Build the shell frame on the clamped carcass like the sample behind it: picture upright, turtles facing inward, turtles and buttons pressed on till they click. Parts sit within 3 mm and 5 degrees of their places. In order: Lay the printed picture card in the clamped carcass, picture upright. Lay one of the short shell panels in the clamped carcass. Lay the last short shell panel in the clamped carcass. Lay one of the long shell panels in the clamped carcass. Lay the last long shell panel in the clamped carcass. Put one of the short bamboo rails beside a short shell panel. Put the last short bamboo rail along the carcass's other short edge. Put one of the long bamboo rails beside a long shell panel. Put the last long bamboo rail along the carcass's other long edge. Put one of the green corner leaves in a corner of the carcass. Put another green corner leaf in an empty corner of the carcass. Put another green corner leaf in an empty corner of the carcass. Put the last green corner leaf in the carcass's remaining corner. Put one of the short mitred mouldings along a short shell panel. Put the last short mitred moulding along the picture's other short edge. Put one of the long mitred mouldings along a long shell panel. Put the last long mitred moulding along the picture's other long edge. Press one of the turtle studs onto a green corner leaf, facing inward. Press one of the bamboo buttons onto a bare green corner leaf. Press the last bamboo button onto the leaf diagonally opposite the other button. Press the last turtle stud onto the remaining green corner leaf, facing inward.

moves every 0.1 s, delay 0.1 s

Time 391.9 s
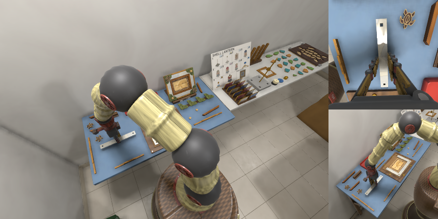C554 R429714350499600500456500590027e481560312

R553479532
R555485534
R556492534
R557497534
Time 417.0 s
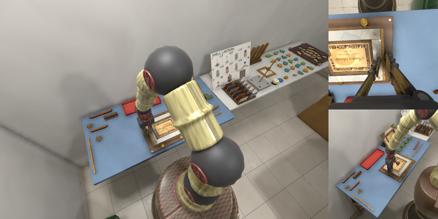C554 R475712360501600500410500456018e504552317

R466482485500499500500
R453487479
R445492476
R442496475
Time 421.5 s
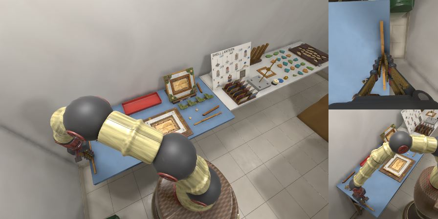C554 R389719324501600500411501455008e458573300

R511480502500504500500
R523476504500508500500
R539472508500514500500
R553474510500519500500
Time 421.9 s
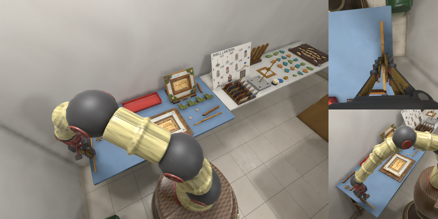C554 R396711325500600500407500462008e463567299

R562479513500522500500
R565485513500524499500
R566492513500524498500
R566498513500524498500
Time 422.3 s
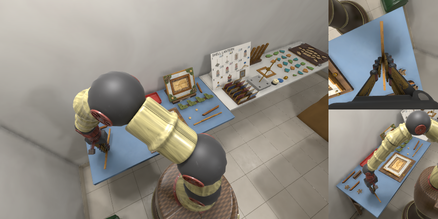C554 R420703330499600500400499494008e479555300

R567500514500524499500
R567499514500525499500
R567498514500525499500
R567499513501524499500
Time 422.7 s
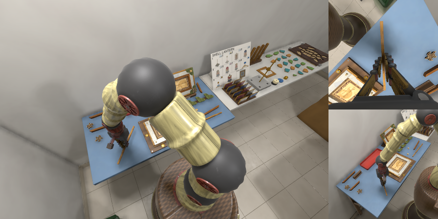C554 R447703335499600499404500529008e494548301

R567499513501524499500
R567500513500524498500
R566499514500524498500
R566499514500525498500
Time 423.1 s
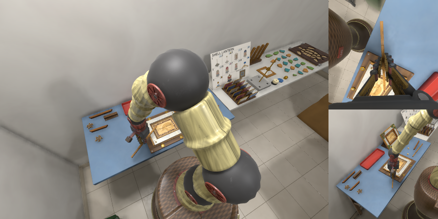C554 R473703341499600499419500559008e508544301

R566499514501525499500
R565500513501523499500
R558502511500520498500
R547505509500517498500
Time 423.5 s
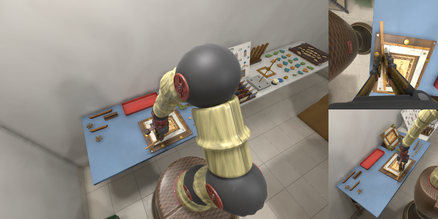C554 R499704346498600499444500583008e520542301

R530508506501511498500
R516509503501506498500
R506508501
R502506501
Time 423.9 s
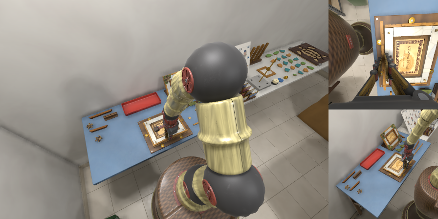C554 R509707348500600500456500590008e523543304

hold
hold
hold
hold
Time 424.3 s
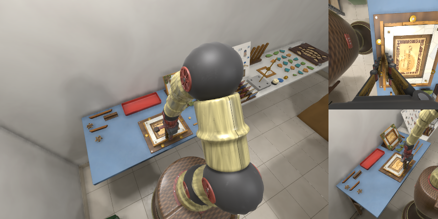C554 R510709348501600500456500590008e523544306

R501502500
R502505500
R502506500
R502505500
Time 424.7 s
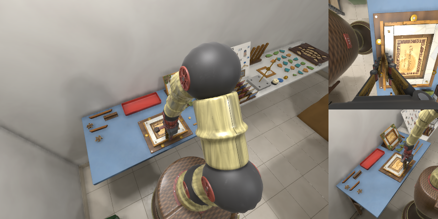C554 R510710348500600500456500590008e523545308

R501504500
R501503501
R500501501
R500501501
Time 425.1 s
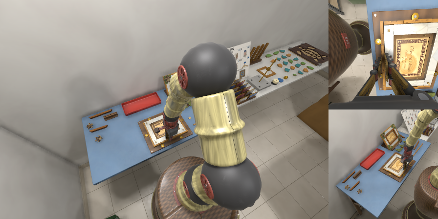C554 R510712349500600500456500590008e522546310

R500501500
R501502500
R501502500
R501502499
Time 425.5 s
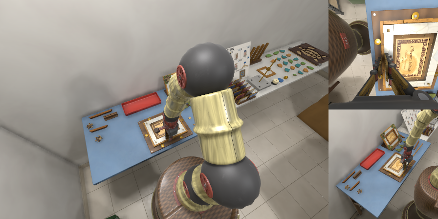C554 R510713349500600500456500590008e522547311

hold
R501500499
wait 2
R501500499500500500510
hold
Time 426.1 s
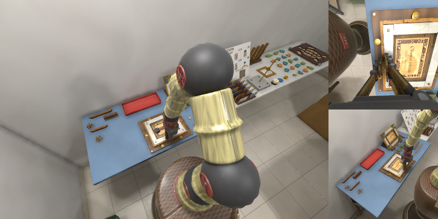C554 R510714349500600500456500590008e522548312

hold
hold
hold
hold
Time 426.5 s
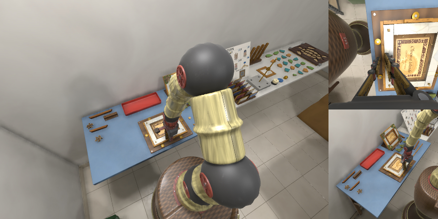C554 R510714349500600500456500590017e522547312

hold
hold
R501496499
R502492500
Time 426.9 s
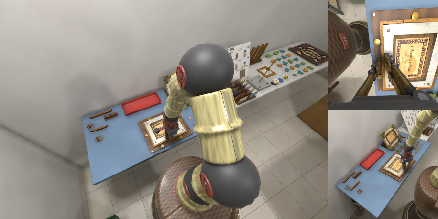C554 R510714349500600500456500590017e522547312

R509485504
R519481510500500500510
R534482519
R545487527
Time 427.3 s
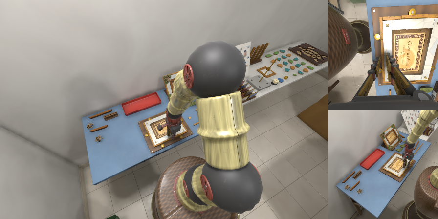C554 R515708352500600500456500590018e525545308

R553493532
R556497533
R557498534
R556499533
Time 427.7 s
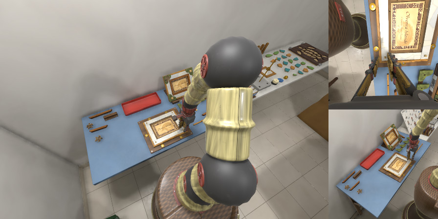C554 R536705365499600500456500590028e534545312

R556499533500500498500
R556499533
R556498533
R554499532
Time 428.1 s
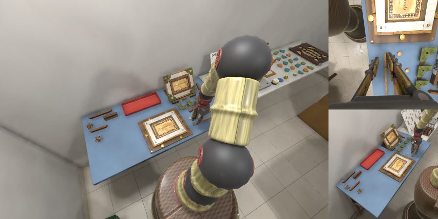C554 R559706379499600499456500590028e544549321

R548502528
R538507522
R524511514
R512512507500500499500
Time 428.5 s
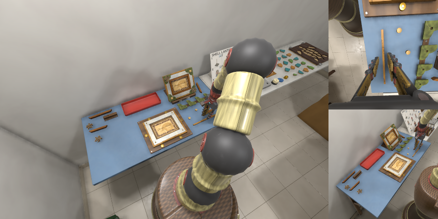C554 R576708390499600499457501590028e554555329

R503510502
R500506500
R499502499
R500500498
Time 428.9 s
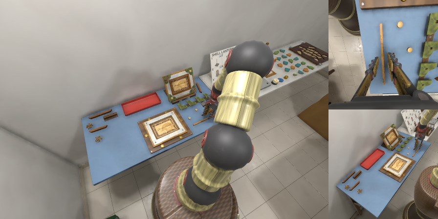C554 R578712391500600499457501590028e556558333

hold
hold
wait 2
R499499498
R498498498
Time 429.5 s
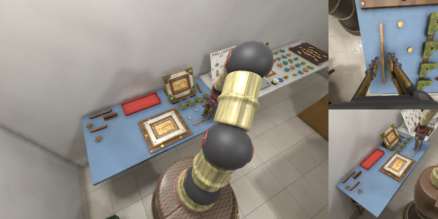C554 R578712391500600499457501590028e556559333

R498498498
hold
hold
hold
R500503498
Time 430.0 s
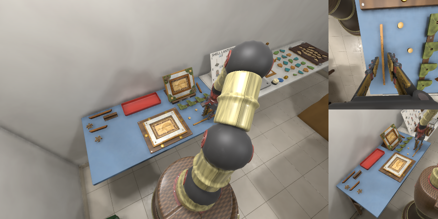C554 R578712391500600499456501590028e556558333

R500507498
R500511498
R500512498
R500510498
